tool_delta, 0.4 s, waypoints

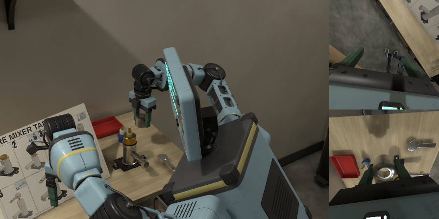R -47 1021 1586, 0 100 0, 70 0 -72, 56. L -246 900 1022, 0 100 0, 33 0 94, 110. Base. Camera 1157, 2 52 85, 100 -4 0

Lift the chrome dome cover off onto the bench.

R523492581500500577490 L500500500 B499500500
